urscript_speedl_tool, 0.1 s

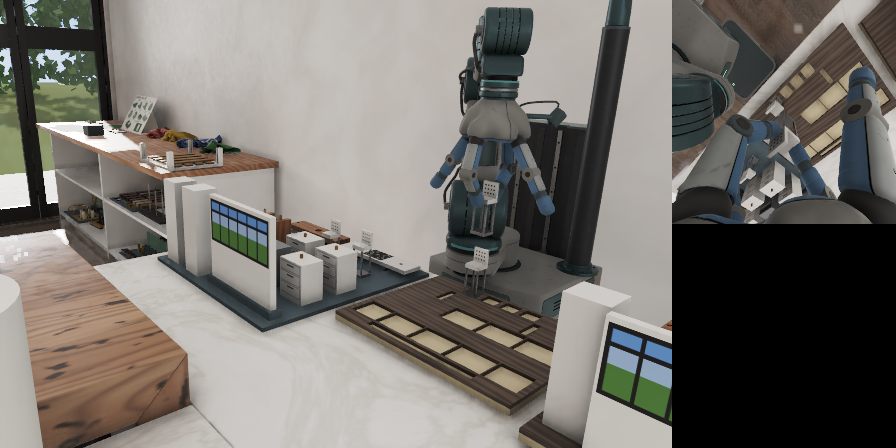R 259 199 884, -1 100 0, -77 0 -64, 23, tips 0 -19 157, 109 0 151, 0 22 157, -108 0 151. Base. Camera 404, 1 28 96, 100 -3 0

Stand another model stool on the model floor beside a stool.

speedl(in_tool([0.044, -0.016, 0.146, 0.00, 0.00, 0.00]), a=5)
rq_move(243)
set_thumb([0.000, 0.000, 0.000])
set_index([0.000, 0.000, 0.000])
set_middle([0.000, 0.000, 0.000])
set_ring([0.000, 0.000, 0.000])
set_base([0.000, 0.000, 0.00])
